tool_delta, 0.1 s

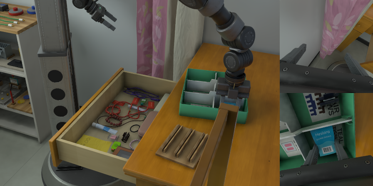R 327 736 1022, 0 100 0, 97 0 -22, 42. L -138 687 1736, 77 64 2, 1 2 -100, 110. Base. Camera 1526, 0 54 84, 100 0 0

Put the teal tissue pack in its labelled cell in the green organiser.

R499500506500500500499 L500500500 B500500500
